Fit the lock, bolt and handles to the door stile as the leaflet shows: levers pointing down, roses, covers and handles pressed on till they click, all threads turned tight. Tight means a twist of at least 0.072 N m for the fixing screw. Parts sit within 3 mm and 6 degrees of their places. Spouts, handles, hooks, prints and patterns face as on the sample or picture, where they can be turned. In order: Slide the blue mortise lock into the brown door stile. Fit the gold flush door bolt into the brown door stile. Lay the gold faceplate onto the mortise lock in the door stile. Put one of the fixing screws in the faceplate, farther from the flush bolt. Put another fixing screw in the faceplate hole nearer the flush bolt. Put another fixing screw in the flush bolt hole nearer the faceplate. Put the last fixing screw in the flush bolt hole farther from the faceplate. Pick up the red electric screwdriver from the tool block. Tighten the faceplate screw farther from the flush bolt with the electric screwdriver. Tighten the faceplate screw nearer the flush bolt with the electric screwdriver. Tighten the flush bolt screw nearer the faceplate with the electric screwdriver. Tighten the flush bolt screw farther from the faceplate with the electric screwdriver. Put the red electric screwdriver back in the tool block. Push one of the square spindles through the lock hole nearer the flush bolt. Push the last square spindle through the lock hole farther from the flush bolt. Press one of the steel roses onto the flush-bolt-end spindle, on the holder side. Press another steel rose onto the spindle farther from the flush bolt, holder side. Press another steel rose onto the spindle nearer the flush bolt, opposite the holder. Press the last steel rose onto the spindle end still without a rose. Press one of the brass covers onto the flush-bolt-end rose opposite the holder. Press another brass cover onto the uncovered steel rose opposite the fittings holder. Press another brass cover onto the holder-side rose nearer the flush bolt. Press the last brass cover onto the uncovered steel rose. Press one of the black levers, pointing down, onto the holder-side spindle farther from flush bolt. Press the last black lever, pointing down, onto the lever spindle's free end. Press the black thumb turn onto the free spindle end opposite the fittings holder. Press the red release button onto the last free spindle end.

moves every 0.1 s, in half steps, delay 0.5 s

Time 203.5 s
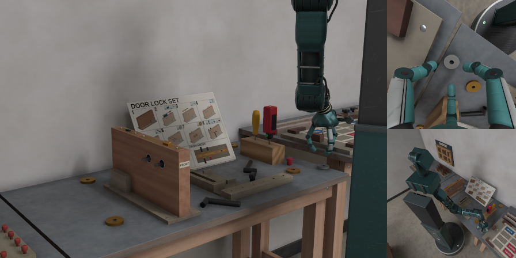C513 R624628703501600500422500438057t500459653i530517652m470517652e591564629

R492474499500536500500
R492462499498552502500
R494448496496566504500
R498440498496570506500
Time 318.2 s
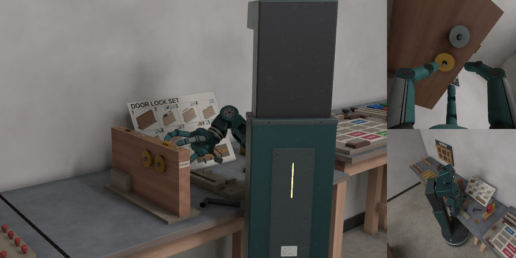C513 R484603625421499439501400501060t500462653i533519652m467519653e573620624

R500460500e502456498
R500458500e500456500
R500458500e500456500
R500456500e500456500
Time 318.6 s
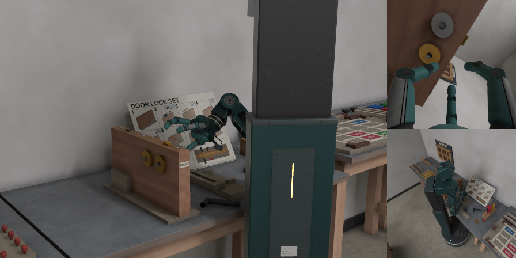C513 R484592625421499439501400501060t500462653i533519652m467519653e573611625

R500458500e502456500
R500456500e500456500
R500458500e502456500
R500456500e500456500
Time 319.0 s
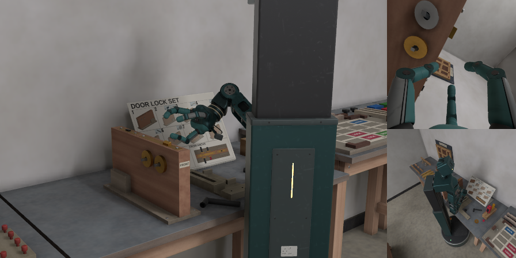C513 R484584625421499439501400501060t500462653i533519652m467519653e573602625

R500454500e500456500
R500454500e500456500
R500458500e502456498
R500456500e500456500
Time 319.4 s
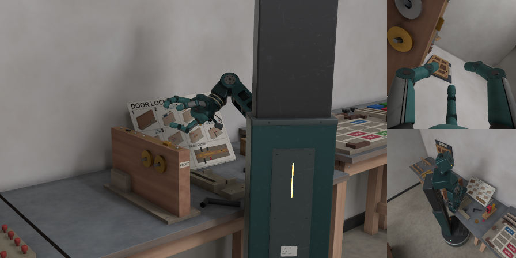C513 R484575625421499439501400501060t500462653i533519652m467519653e573593625

R500456500e500456500
R500456500e500456500
R500458500e502456498
R500456500e500456500
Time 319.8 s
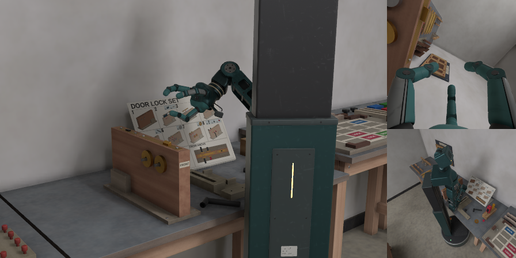C513 R484565625421499439501400501060t500462653i533519652m467519653e573584625

R500456500e500456500
R500458500e502456498
R500466500e506454496
R500476500e506462494
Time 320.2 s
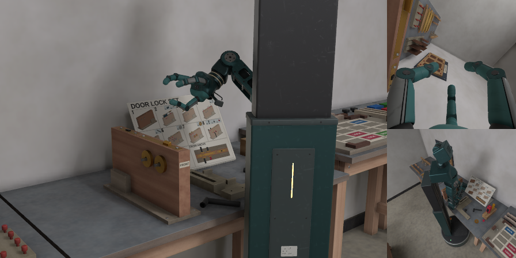C513 R484556625421499439501400501060t500462653i533519652m467519653e573575625

R500484500e504478498
hold
hold
R507506508504500500500
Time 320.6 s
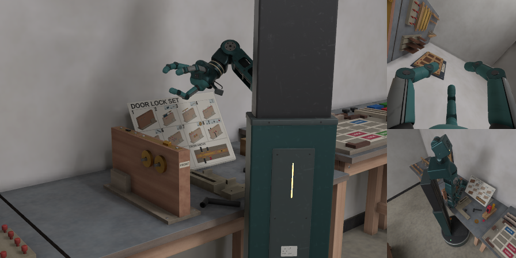C513 R484548625421499439501400501060t500462653i533519652m467519653e573566625

R513516517510500497500
R522536533518500495500
R531550546524500492500
R540564559529500490500
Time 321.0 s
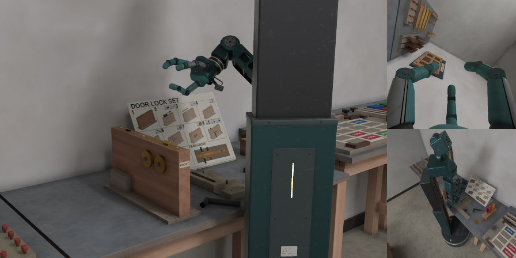C513 R484545625421499439501400501060t500462653i533519652m467519653e574560624

R547570567533500486500
R549574569533500482500
R551572569531502480500
R555572568528504476500
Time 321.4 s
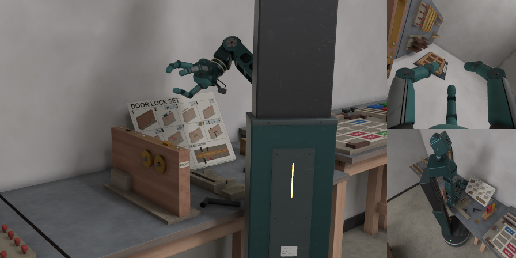C513 R487550630421506439499400492060t500462653i533519652m467519653e573560623

R559570566526504474500
R563568564522506470500
R568566561520508469500
R574562557516510467500
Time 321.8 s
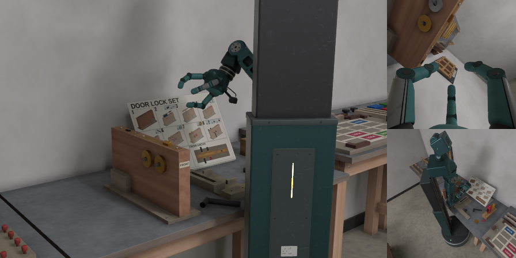C513 R497565644423527442489405471060t500462653i533519652m467519653e572560621

R578560555514512465500
R584556550511516463500
R588554548509520463500
R591552544505522464500
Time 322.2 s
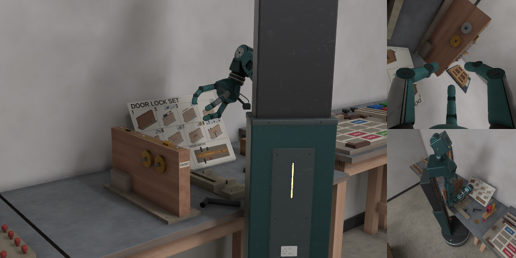C513 R509580657428550451471415457060t500462653i533519652m467519653e569561621

R595548542504524464500
R595546540504528464500
R597544537504530464500
R599542537505530462500
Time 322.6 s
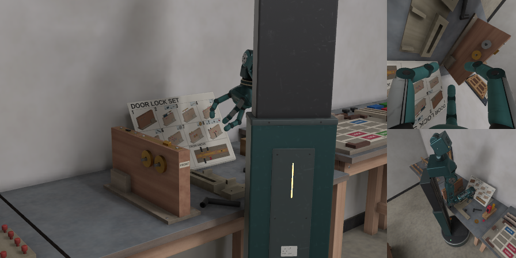C513 R526593668439569462448428454060t500462653i533519652m467519653e568561621

R601540535505532464500
R601540535505532464500
R603542535505534464500
R601542537509534463500
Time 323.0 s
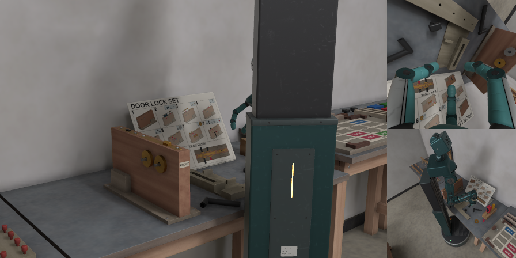C513 R546603676451583474425445464060t500462653i533519652m467519653e566561621

R597544535511534463500
R589548534512532465500
R578550529512528467500
R556544522510522473500
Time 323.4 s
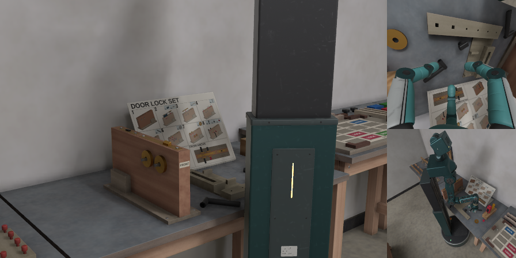C513 R567612684469594485408466482060t500462653i533519652m467519653e565561624

R531534514509514481500
R513522509
R504512504
hold
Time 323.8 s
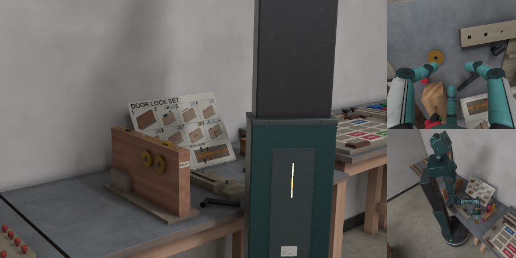C513 R587622690489599495401489503060t500462653i533519652m467519653e564561628

R500502500
hold
hold
hold
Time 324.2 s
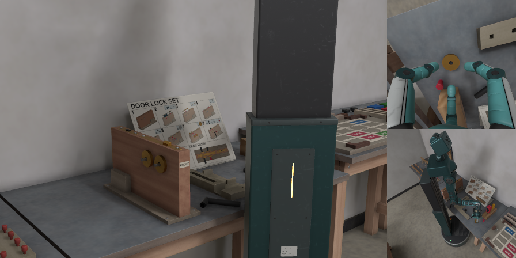C513 R593628693500600500401500511060t500462653i533519652m467519653e565561630

R498510502
R498522502
R500538502
R500548502500502500500
R500546502
R500536502t500503500i498499500m503498500
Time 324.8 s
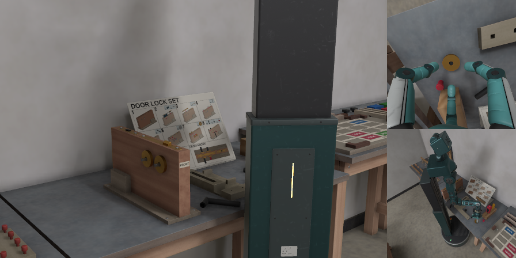C513 R594629693500600500401500511060t500462653i533519652m467519653e565561630

R500526502t500505500i496498500m505497500
R500518500t500505500i496498500
R500510500t500505500i496498500m505497500
R500506500t500505500i496498500m505497500
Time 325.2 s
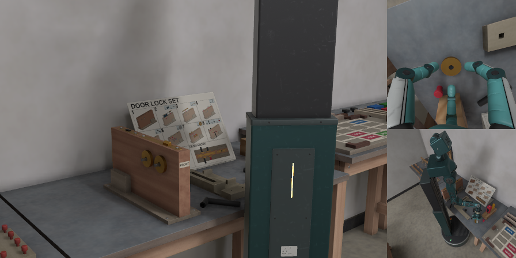C513 R593637693500600500401500512060t500462653i533519652m467519653e565561632

Rt500505500i496498500m505497500
Rt500500499i496498500m505497500
Rt500501500i499500500m501499500
Rt500506498i494496498m506496497
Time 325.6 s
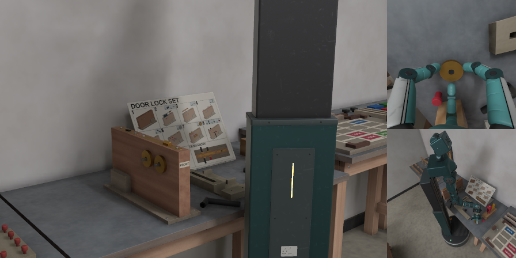C513 R593642693500600500401500512051t500467653i530517652m471517653e566561634

Ri493496497m507496496
Rt500506498m507496497
Rt500504499i493496497m507496497
Rt500504499i492495497m508495497
Ri491495497m510494497
